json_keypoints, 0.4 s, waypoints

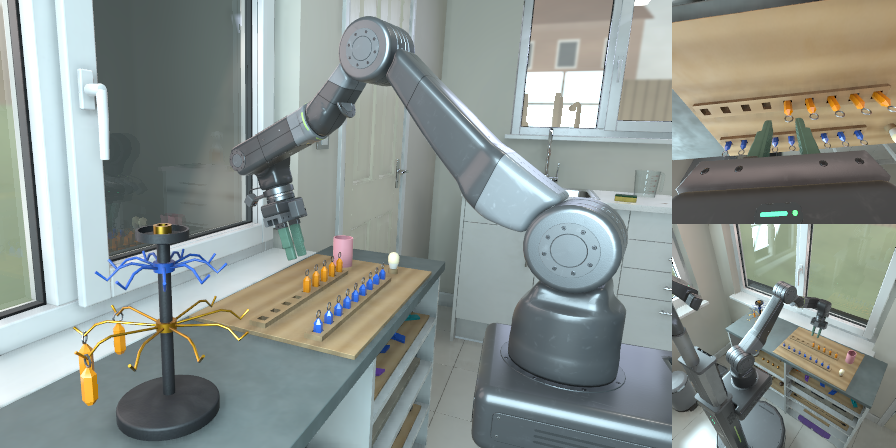R 594 -215 109, -34 3 -94, -9 -100 -1, 32. Base. Camera 153 710 381, 34 -92 -19, -93 -36 3
{"arm": {"points": [634.6, -218.7, 221.6, 596.6, -188.5, 108.8, 592.0, -240.6, 108.5]}, "base": [0.0, 0.0, 0.000]}

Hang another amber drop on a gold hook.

{"arm": {"points": [628.9, -225.6, 206.1, 589.6, -196.7, 93.4, 586.1, -249.0, 93.4]}, "base": [0.0, 0.1, 0.000]}
